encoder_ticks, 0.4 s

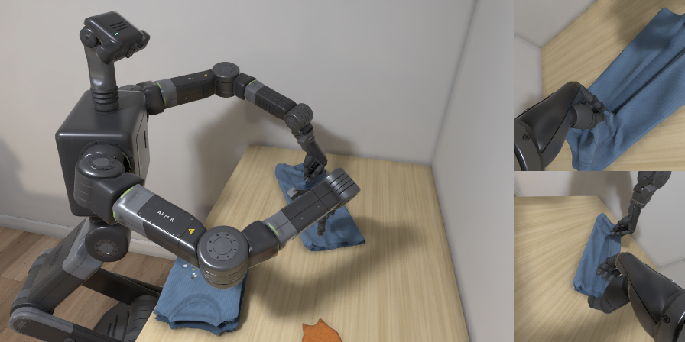R joints 78 39 -65 74 104 -77 -55, 558 -170 102, 0 1 -100, 10 100 1, 47, tips 15 16 124, 21 78 125, 4 78 125, -12 78 121, -28 80 109. L joints 100 25 -107 73 85 -62 43, 598 120 60, -30 4 -95, -94 14 30, 0, tips 14 -42 125, 22 -53 127, 4 -51 126, -13 -47 122, -28 -49 109. Torso joints 243. Base. Camera 300 -960 791, 9 84 -54, 99 -12 -1
2941,2490,1304,2889,3228,1174,1427,47,15,16,124,21,78,125,4,78,125,-12,78,121,-28,80,109,3188,2331,833,2881,3018,1337,2540,0,14,-42,125,22,-53,127,4,-51,126,-13,-47,122,-28,-49,109,243,0,0,2048

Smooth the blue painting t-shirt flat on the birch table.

2941,2490,1304,2890,3228,1174,1427,47,15,16,124,21,78,125,4,78,125,-12,78,121,-28,81,109,3160,2269,859,2733,3092,1286,2385,0,20,-80,103,19,-28,114,5,-40,120,-13,-47,122,-27,-49,109,243,0,0,2048
